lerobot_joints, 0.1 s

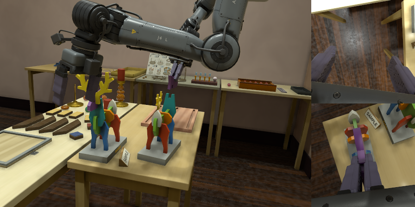R joints 46 59 -104 131 -17 -35 -140, 244 -91 287, 19 52 -83, 98 -20 10, 11. L joints 1 4 11 105 58 -97 92, 424 400 284, 22 1 -98, -33 -94 -8, 94. Torso joints 737. Base. Camera 77 986 452, 21 -94 -25, -97 -23 6
{"right_j1.pos": 46.1, "right_j2.pos": 59.5, "right_j3.pos": -104.5, "right_j4.pos": 131.5, "right_j5.pos": -16.5, "right_j6.pos": -35.3, "right_j7.pos": -139.6, "right_grip.pos": 12, "left_j1.pos": 0.8, "left_j2.pos": 4.0, "left_j3.pos": 11.0, "left_j4.pos": 104.8, "left_j5.pos": 58.0, "left_j6.pos": -96.7, "left_j7.pos": 92.5, "left_grip.pos": 100, "t1.pos": 736.8, "forward.pos": 0.0, "left.pos": 0.0, "turn_left.pos": 0.0}

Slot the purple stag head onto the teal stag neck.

{"right_j1.pos": 46.7, "right_j2.pos": 57.5, "right_j3.pos": -104.4, "right_j4.pos": 129.5, "right_j5.pos": -18.6, "right_j6.pos": -33.5, "right_j7.pos": -140.4, "right_grip.pos": 0, "left_j1.pos": 0.8, "left_j2.pos": 4.0, "left_j3.pos": 11.0, "left_j4.pos": 104.8, "left_j5.pos": 58.0, "left_j6.pos": -96.7, "left_j7.pos": 92.5, "left_grip.pos": 100, "t1.pos": 736.8, "forward.pos": 0.1, "left.pos": 0.1, "turn_left.pos": 0.0}
